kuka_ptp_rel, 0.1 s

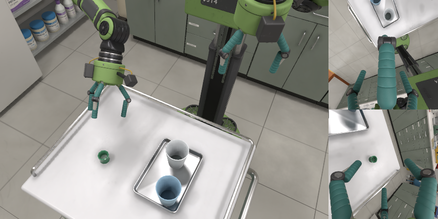R joints 81 53 -89 115 -135 59 -30, 583 -160 1071, 68 18 -71, 68 18 71, 102. L joints 137 30 -112 87 129 -97 51, 455 143 1300, 0 0 -100, 0 -100 0, 102. Torso joints 828. Camera 886 184 1667, -54 -27 -80, -47 88 1

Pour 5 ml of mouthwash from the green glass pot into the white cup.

R: PTP_REL {A1 0.02, A2 0.07, A3 0.08, A4 0.09, A5 0.07, A6 0.08, A7 -0.05}
L: PTP_REL {A1 0.02, A2 0.03, A3 0.00, A4 0.05, A5 0.00, A6 0.01, A7 0.02}
